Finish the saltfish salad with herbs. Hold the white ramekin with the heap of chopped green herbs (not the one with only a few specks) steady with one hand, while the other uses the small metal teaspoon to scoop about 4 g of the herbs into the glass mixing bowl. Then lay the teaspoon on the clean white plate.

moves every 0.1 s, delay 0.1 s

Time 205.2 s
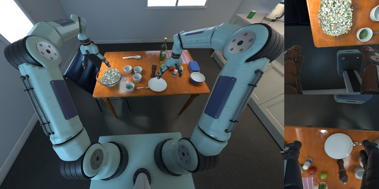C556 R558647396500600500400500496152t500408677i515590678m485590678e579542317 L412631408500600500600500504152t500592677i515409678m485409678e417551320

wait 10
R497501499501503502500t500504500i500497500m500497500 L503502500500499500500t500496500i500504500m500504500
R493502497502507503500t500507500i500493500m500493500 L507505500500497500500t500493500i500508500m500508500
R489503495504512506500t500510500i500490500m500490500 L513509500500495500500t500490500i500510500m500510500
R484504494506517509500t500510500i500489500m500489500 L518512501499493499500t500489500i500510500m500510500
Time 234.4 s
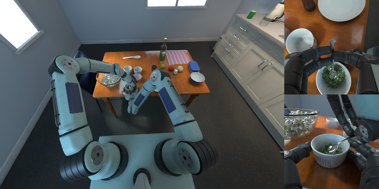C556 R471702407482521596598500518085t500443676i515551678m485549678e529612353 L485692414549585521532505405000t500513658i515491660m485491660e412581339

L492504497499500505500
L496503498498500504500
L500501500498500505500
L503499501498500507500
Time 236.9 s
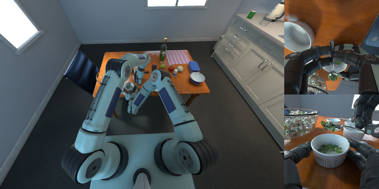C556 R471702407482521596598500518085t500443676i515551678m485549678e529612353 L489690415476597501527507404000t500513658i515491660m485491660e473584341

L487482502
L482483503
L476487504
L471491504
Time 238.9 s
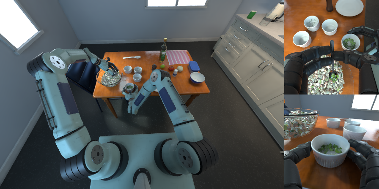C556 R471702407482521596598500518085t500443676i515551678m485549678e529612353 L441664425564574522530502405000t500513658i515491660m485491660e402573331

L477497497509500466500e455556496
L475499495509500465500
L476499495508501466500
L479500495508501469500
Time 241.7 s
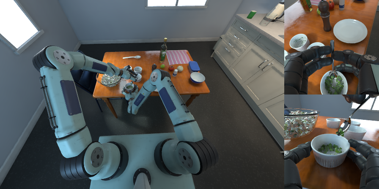C556 R471701407482521596598500518085t500443676i515551678m485549678e529612353 L486673418563567541552503415000t500513658i515492660m485492660e415566331

hold
L498504494500507497500
L497507489501514493500
L495509486501516490500
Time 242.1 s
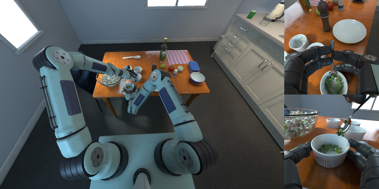C556 R471701407482521596598500518085t500443676i515551678m485549678e529612353 L486673417565566539549503413000t500513658i515492660m485492660e414567332

L495509486502515490500
L495514489503510490500
L495518494502504490500e478532506
L497518498501500495500e490521505
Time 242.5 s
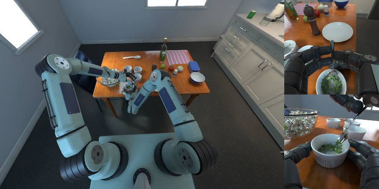C556 R471701407482521596598500518085t500443676i515551678m485549678e529611353 L485677411580555526531500405000t500513658i515492660m485492660e405578334

L502515499499500503500e506504505
L509513499496500513500e525487506
L512513500494500521500e541476506
L510511500494501522500
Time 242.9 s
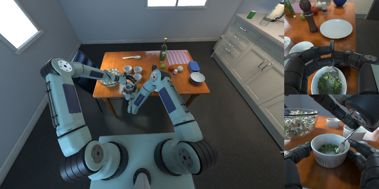C556 R471702407482521596598500518085t500443676i515551678m485549678e529612353 L485685411578558524530499405000t500513658i515492660m485492660e407581337

L505509498495503519500
L499508498496505517500
L495508499497505515500
L493508500498505514500
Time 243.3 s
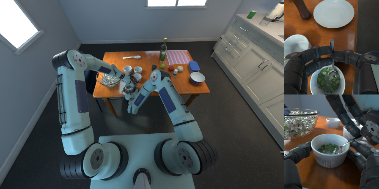C556 R471701407482521596598500518085t500443676i515551678m485549678e529612353 L487690410560578517526500403000t500513658i515492660m485492660e426572339

L491507500498505512500
L492505500498503508500
L494503499499501505500
L497501498499500504500
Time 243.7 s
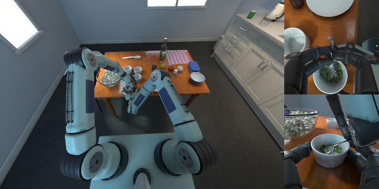C556 R471701407482521596598500518085t500443676i515551678m485549678e529612353 L483693410547587511520501402000t500513658i515492660m485492660e437571339

L501498499499500506500
L504498500499500509500
L507497501498501512500
L508498501497500515500
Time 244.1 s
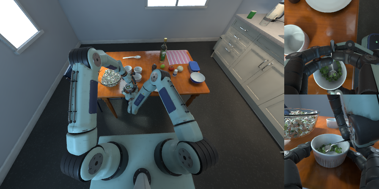C556 R471701407482521596598500518085t500443676i515551678m485549678e529612353 L483693409540591509520502402000t500513658i515492660m485491660e444569339

L509498501497500518500
L510498503497499519500
L511497506497497518500
L511499507497496520500e550522497
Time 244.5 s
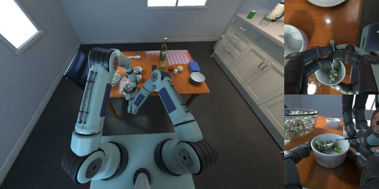C556 R471701407482521596598500518085t500443676i515551678m485549678e529612353 L486692410517598505519502402000t500513658i515492660m485492660e465569336

L510503508496495522500e545533501
L509504508495495522500e537540504
L507499507496495518500e526536505
L504494505498496512500e516525503
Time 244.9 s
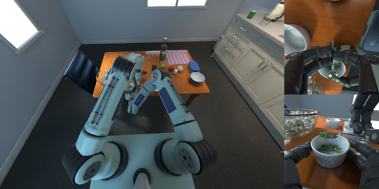C556 R471701407482521596598500518085t500443676i515551678m485549678e529612353 L489692413487599499525503403000t500513658i515492660m485492660e483582336

Le509512501
L500499501
L500500500500500500500
hold
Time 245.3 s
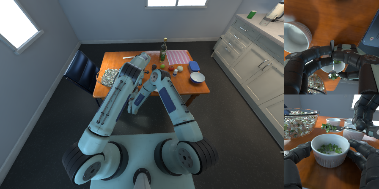C556 R471701407482521596598500518085t500443676i515551678m485549678e529612353 L490691414477597497528504404000t500513658i515492660m485492660e488588337

L500500500
hold
hold
hold
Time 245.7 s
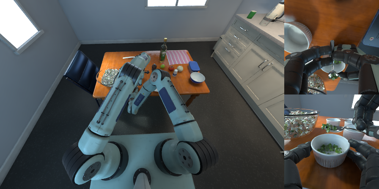C556 R471701407482521596598500518085t500443676i515551678m485549678e529612353 L490691414477597497528504404000t500513658i515492660m485492660e488588337

L500499500
L499497500
L497493501
L494488501
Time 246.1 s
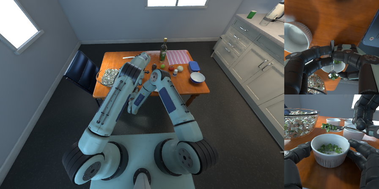C556 R471701407482521596598500518085t500443676i515551678m485549678e529612353 L490691415477597497528504404000t500513658i515492660m485492660e488588337

L491484501
L488482502
L484483503
L478487504
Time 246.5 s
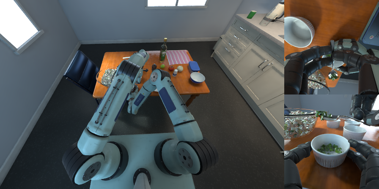C556 R471701407482521596598500518085t500443676i515551678m485549678e529612353 L486684415477597497528504404000t500513658i515492660m485492660e485584336

L472491505
L468494506
L466497506
L465497506
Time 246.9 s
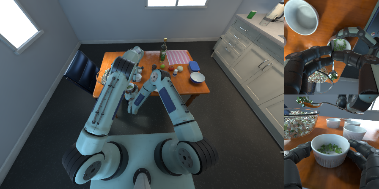C556 R471701407482521596598500518085t500443676i515551678m485549678e529612353 L475680417477597497528504404000t500513658i515492660m485492660e480580337

L465497507500500499500
L467495507501500496500
L471492508502500492500
L475488509504500485500
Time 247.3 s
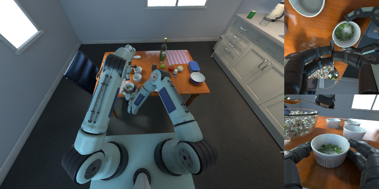C556 R471701407482521596598500518085t500443676i515551678m485549678e529612353 L461679420480598497528503404000t500513658i515492660m485492660e470578340

L478486509505500479500
L479483508506501474500
L480483506507501472500
L481483504508500471500e436490492
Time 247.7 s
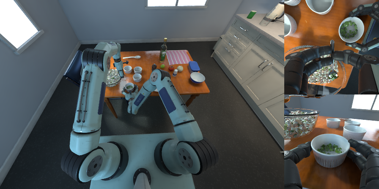C556 R471701407482521596598500518085t500443676i515551678m485549678e529612353 L452673424507600504528501404000t500513658i515492660m485492660e449571339

L482484502508500470500e437498492
L482486501507500470500e438507492
L481487500507501471500
L482489499508501471500
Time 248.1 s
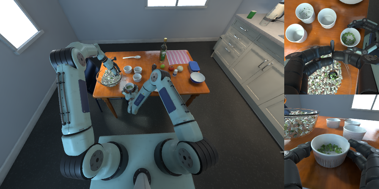C556 R471701407482521596598500518085t500443676i515551678m485549678e529612353 L445667426547587514529500404000t500513658i515492660m485492660e423569336

L481492498508500471500
L480495497507500470500
L478497496508501468500
L477499495508501466500
